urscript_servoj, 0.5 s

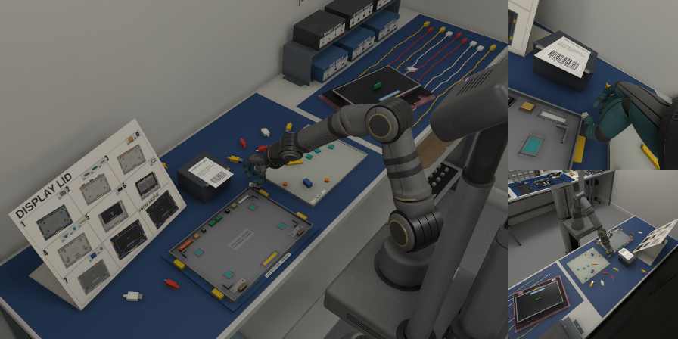R joints 23 27 24 110 -48 8 61, 560 14 43, 6 24 -97, 96 -27 -1, 9, tips 14 24 90, 15 55 92, 5 36 63. Torso joints 538. Base. Camera -201 892 1169, 48 -56 -68, -76 -65 0
servoj([0.4035, 0.4749, 0.4205, 1.9279, -0.8334, 0.1378, 1.0602])
rq_move(227)
set_thumb([0.014, 0.024, 0.090])
set_index([0.015, 0.055, 0.092])
set_middle([0.005, 0.036, 0.063])
set_torso([0.538])
set_base([0.000, 0.000, 0.0000])

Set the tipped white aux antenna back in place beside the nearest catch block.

servoj([0.3791, 0.4963, 0.3866, 1.9207, -0.8434, 0.1063, 1.0667])
rq_move(228)
set_thumb([0.014, 0.025, 0.090])
set_middle([0.005, 0.036, 0.062])
set_base([0.000, 0.000, -0.0002])
